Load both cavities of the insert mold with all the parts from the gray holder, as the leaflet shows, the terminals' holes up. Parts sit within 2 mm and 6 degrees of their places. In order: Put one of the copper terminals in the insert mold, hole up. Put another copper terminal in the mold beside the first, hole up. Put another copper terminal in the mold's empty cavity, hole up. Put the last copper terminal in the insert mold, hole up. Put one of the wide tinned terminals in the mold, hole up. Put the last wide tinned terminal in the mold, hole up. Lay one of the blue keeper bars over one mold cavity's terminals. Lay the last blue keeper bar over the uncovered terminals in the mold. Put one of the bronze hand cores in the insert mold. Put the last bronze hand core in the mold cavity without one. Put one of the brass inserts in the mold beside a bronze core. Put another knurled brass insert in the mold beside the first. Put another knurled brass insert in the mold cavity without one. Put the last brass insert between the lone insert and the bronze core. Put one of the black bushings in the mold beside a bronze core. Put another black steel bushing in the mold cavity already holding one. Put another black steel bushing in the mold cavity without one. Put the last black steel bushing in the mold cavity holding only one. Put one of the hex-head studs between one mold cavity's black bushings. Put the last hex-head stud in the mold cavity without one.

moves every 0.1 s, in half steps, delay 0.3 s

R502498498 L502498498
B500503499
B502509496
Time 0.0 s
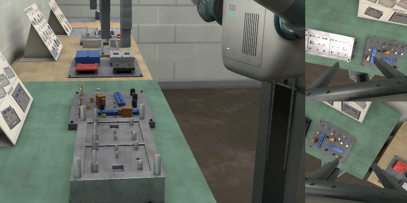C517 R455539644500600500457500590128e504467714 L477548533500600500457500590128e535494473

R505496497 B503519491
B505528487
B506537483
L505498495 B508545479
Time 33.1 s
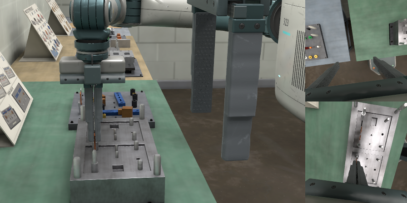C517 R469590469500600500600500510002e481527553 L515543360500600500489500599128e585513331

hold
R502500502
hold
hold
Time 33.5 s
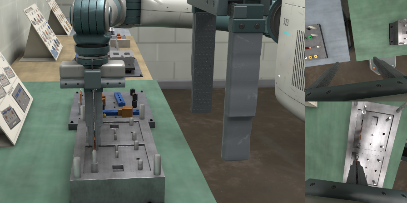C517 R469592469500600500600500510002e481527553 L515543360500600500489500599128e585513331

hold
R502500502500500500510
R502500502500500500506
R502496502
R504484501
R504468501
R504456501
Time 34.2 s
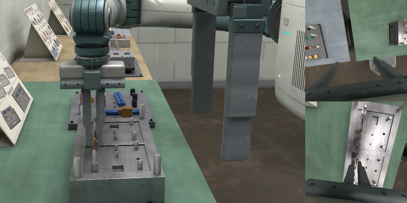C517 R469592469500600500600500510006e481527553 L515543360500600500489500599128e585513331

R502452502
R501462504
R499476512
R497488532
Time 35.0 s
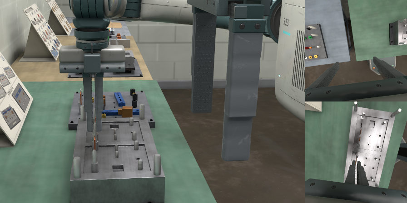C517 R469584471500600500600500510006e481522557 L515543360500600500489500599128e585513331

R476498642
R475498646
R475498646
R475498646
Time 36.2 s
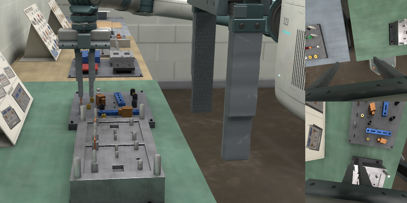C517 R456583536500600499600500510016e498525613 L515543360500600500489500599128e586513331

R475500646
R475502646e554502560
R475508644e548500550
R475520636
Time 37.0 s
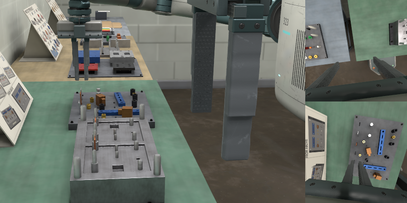C517 R447585583500600499600500510016e516528634 L515543360500600500489500599128e586513331

R497544522
R500524508
hold
hold
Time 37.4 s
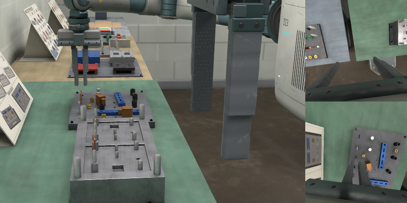C517 R444595595500600499600500510016e519531637 L515542360500600500489500599128e585513331

hold
R502512500
R502526500
R502534500
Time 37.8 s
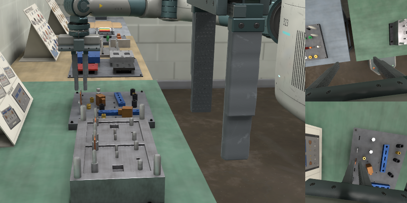C517 R444597595500600500600500510016e519532637 L515542360500600500489500599128e585513331

R502530500
R502520500
hold
hold
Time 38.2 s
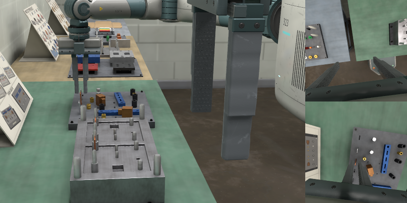C517 R444601595500600500600500510016e519534637 L515542360500600500489500599128e585513331

hold
R502498500500500500484
hold
hold
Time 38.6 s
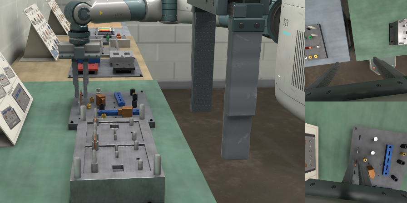C517 R444603595500600500600500510016e519534637 L515542360500600500489500599128e585513331

hold
hold
hold
R502484500
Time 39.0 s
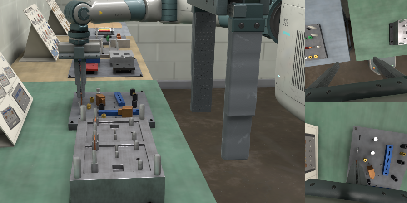C517 R444603595500600500600500510002e519534637 L515542360500600500489500599128e585513331

R502466500
R502434498
R504408493
R508390473
R512386447e478450479
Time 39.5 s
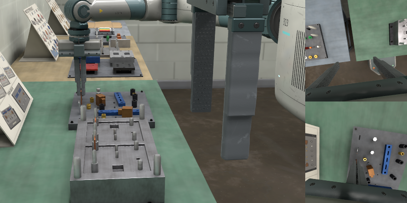C517 R444599595500600500600500510002e519533637 L515542360500600500489500599128e585513331

R517396418
R522412396
R526434379
R527452371
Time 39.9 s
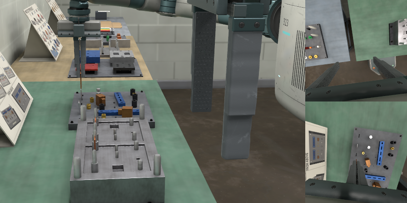C517 R445581588500600500600500510002e516526634 L515542360500600500489500599128e585513331

R529470365
R530484361
R530492359
R530496359e444488424
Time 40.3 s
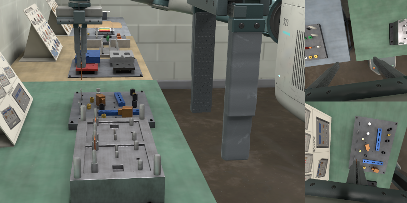C517 R449572568500600500600500510002e509521626 L515543360500600500489500599128e585513331

R530498359
R530498359
R530498359
R530498361
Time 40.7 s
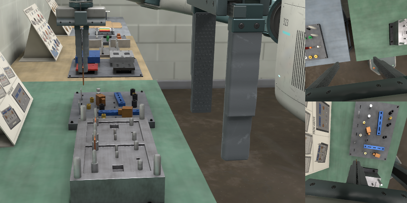C517 R454571545500600500600500510002e500519614 L515543360500600500489500599128e585513331

R530500361
R530500359
R530498359e459488384
R530498359e464484379
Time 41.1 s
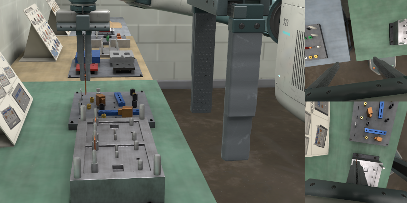C517 R458571521500600500600500510002e491518599 L515543360500600500489500599128e586513331

R530498361e469488376
R530498361e474494373
R530498361e480492370
R529500363e487494370
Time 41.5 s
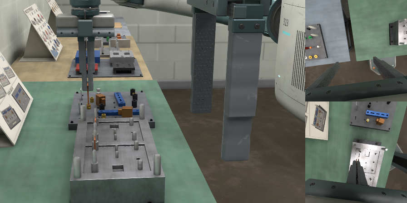C517 R463571498500600501600500510002e485516579 L515543360500600500489500599128e585513331

R527506371
R524514385
R521530408
R515544434
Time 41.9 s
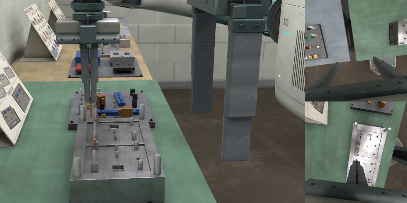C517 R467572475500600500600499510002e483514558 L515543360500600500489500599128e585513331

R508558463
R504566484
R503558497
R504544501
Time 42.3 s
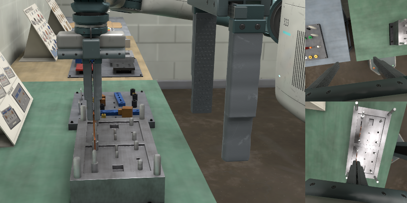C517 R470578462500600500600500510002e482518546 L515543360500600500489500599128e585513331

R504524501
hold
hold
hold
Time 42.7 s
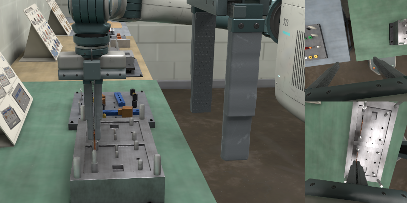C517 R470587462500600500600500510002e482523546 L515543360500600500489500599128e585513331

hold
R501500504
R501502504
R501506504
R502510502
R502516502
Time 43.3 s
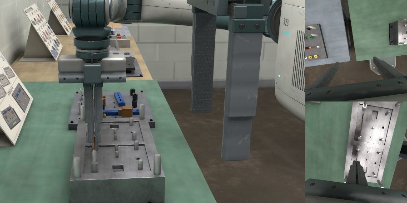C517 R470587462500600500600500510002e482523546 L515543360500600500489500599128e585513331

R502518502
R502518502
R502514502
R502510502
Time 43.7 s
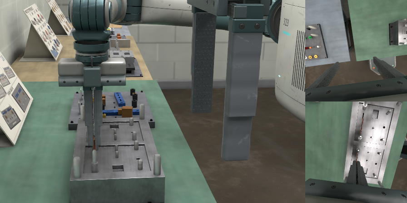C517 R470590462500600500600500510002e482525546 L515543360500600500489500599128e585513331

hold
hold
R502500502500500500510
R502500502500500500506
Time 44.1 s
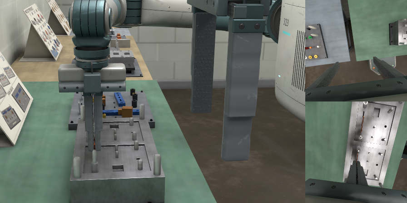C517 R470592462500600500600500510002e482526546 L515543360500600500489500599128e585513331

R502498502
R503484503
R503468503
R502456502
R501452504
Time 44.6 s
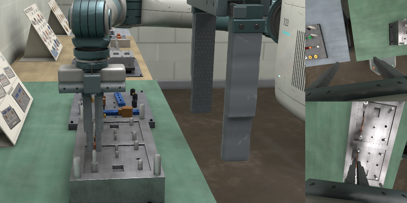C517 R470592462500600500600500510006e482526546 L515543360500600500489500599128e585513331

R499462512
R496474528
R490486561
R483494593
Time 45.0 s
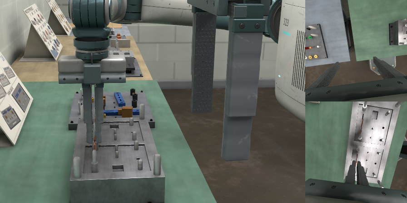C517 R470586462500600500600500510006e482522547 L515543360500600500489500599128e585513331

R479496620
R476498634
R474498642
R473498644
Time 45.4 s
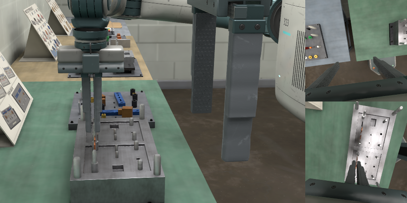C517 R468583472500600500600500510006e482521559 L515543360500600500489500599128e585513331

R473498646
R473498646502500500510
R471498645
R471498645
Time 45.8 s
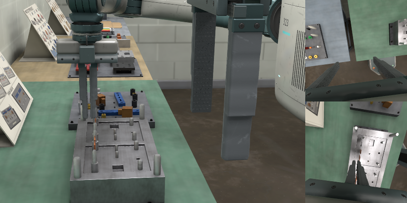C517 R463583494500600499600500510006e484523580 L515543360500600500489500599128e586513331

R471498645e545502607
R472498648e549500601
R472498648
R473500646
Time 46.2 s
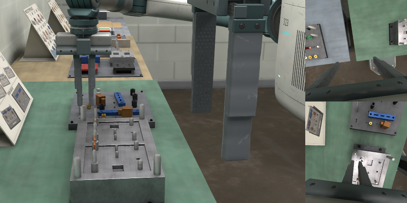C517 R458583518500600500600500510016e491524599 L515543360500600500489500599128e586513331

R473502646
R471508643
R473520637
R475534626
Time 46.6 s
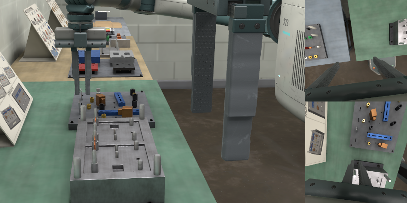C517 R453583541500600500600500510016e500524615 L515543360500600500489500599128e586513331

R481552600
R487562575
R494556546e516520518
R497542522
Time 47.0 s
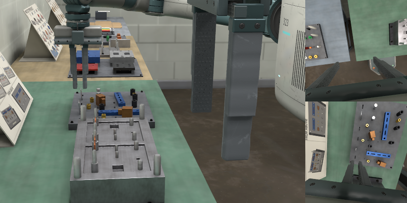C517 R448587563500600500600500510016e507528625 L515543360500600500489500599128e586513331

R500522510
R502510502
hold
hold
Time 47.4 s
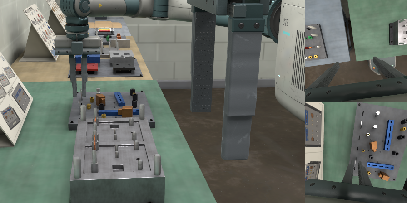C517 R447596570500600500600500510016e509531628 L515543360500600500489500599128e586513331

hold
R502514500
R502526500
R502534500
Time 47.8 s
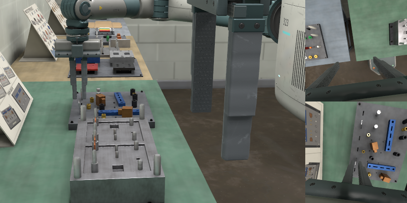C517 R447597570500600500600500510016e510531628 L515543360500600500489500599128e585513331

R502530502
R502520502
hold
hold
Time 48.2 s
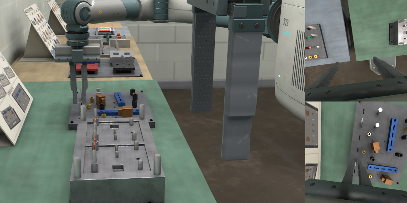C517 R447602570500600500600500510016e509533628 L515543360500600500489500599128e586513331

hold
R502498500498500500484
hold
hold
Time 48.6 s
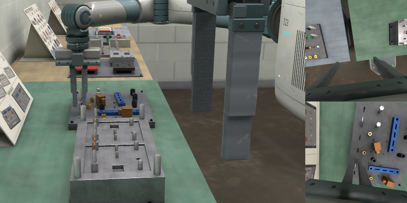C517 R447603571500600500600500510016e510534628 L515543360500600500489500599128e586513331

hold
hold
hold
R502486500
R502468500
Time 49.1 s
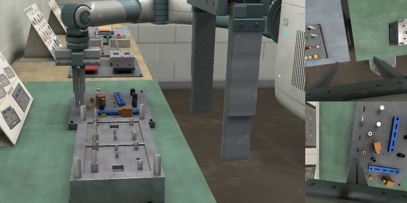C517 R447603570500600500600500510002e510534628 L515543360500600500489500599128e586513331

R502438498
R503412495
R509394477
R516390456
R525400428
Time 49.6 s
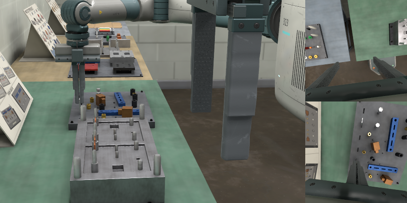C517 R447597570500600500600500510002e510531628 L515543360500600500489500599128e586513331

R530416406e462454450
R536434389
R538450379
R541468374
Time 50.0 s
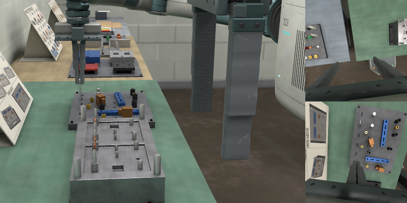C517 R449580562500600500600500510002e506523623 L515542360500600500489500599128e586513331

R542482370
R542492368
R542496368e451486409
R541498374500500500500
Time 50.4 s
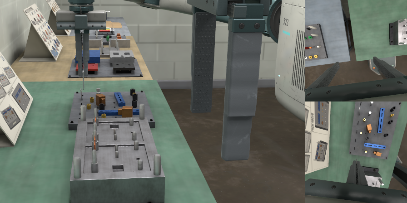C517 R455573543500600500600500510002e498519612 L515543360500600500489500599128e586513331

R539500382
R535506399
R528514420
R518528449
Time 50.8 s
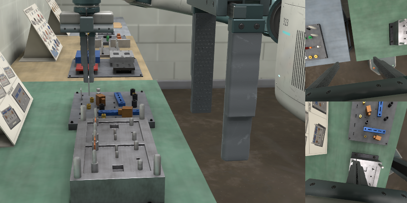C517 R461572521500600501600500510002e491516598 L515543360500600500489500599128e586513331

R511542472
R507556489
R503562497
R502554500
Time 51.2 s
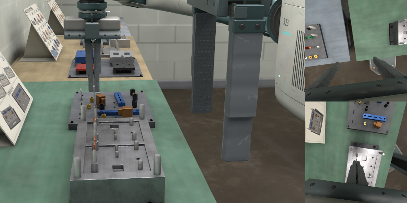C517 R465575508500600501600500510002e488518589 L515543360500600500489500599128e585513331

R502540502
hold
hold
hold
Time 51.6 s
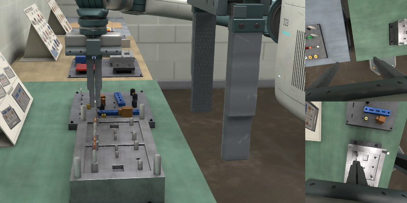C517 R466585507500600500600500510002e487523589 L515543360500600500489500599128e585513331

R502500502
hold
hold
hold
R502500502
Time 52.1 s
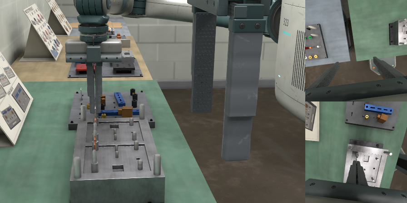C517 R466587507500600500600500510002e487524590 L515543360500600500489500599128e586513331

R503504503
R503508503
R502512502
R502516502
R502518502
R502516502
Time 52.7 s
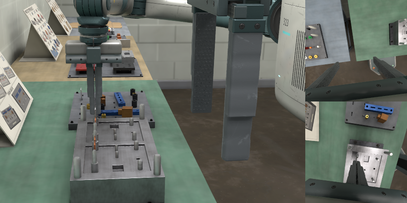C517 R466588507500600500600500510002e487525590 L515543360500600500489500599128e585513331

R502514502
hold
hold
hold
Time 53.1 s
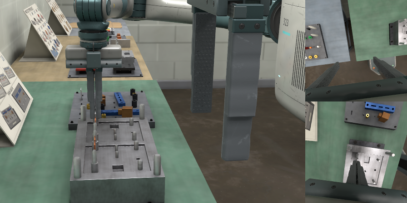C517 R466591507500600500600500510002e487527590 L515543360500600500489500599128e585513331

R502500500
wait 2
R502500502500500500510
R502500502498500500506
R502492502
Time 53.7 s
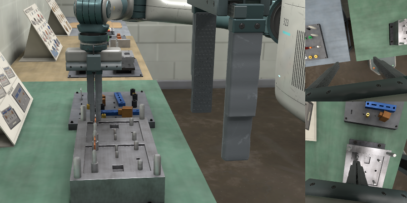C517 R466592507500600500600500510002e487527590 L515543360500600500489500599128e585513331

R503476503
R503460503
R503452503e501466496
R500456508e502472500
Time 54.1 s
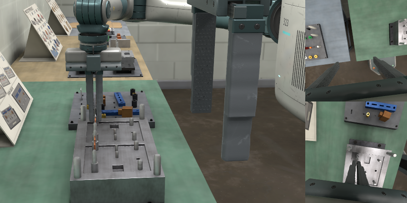C517 R465591507500600500600500510006e487527590 L515543360500600500489500599128e585513331

R497470522e506482512
R491482549
R483492582
R478496612
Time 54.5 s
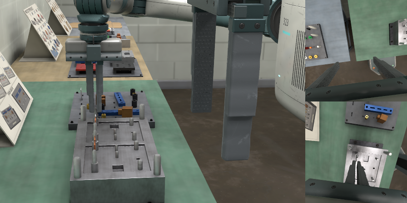C517 R466585508500600500600500510006e488522591 L515543360500600500489500599128e586513331

R474498633
R471498643
R470498647
R470498649502500500510e558506589
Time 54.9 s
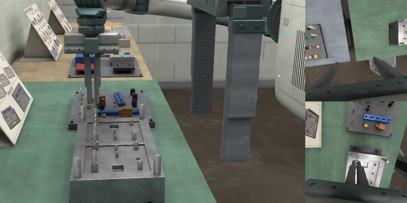C517 R462583521500600499600500510006e493523603 L515543360500600500489500599128e586513331

R470498649e557502581
R470498649e560500577
R470500649
R470500649
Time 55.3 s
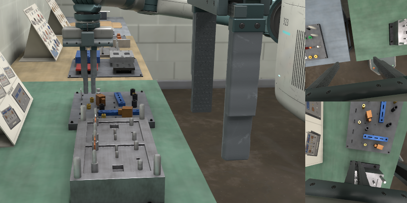C517 R457583544500600499600500510016e502524619 L515543360500600500489500599128e586513331

R470498649
R468500649
R470502649
R471512643
